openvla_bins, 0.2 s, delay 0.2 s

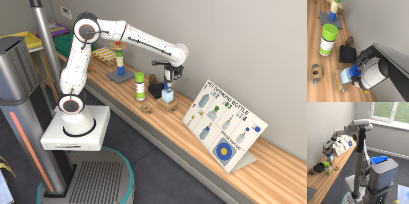R 89 -97 1261, -2 80 60, 0 -60 80, 38, tips 20 36 176, 33 97 178, 9 94 178, -14 57 92, -30 56 83. Base. Camera 838, 0 -80 -60

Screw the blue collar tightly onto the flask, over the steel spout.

128 128 128 130 168 158 41 128 128 128 128 128 128 128 127 128 128 128 127 128 128 127 128 128 128
